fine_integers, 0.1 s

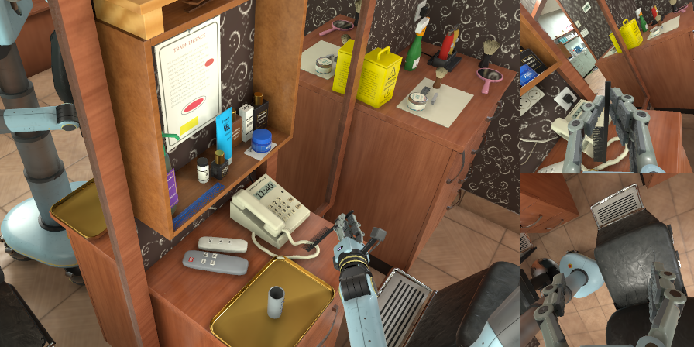R 513 -248 136, 9 23 -97, 42 -89 -17, 104. L 501 358 185, 98 -16 -10, -19 -82 -55, 8. Camera -268 721 1067, 73 -13 -67, -14 -99 4
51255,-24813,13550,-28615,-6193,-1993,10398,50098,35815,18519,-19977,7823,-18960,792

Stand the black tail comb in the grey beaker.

51249,-24813,13548,-28626,-6195,-2002,10400,49445,40097,21785,-18375,4776,-19590,561
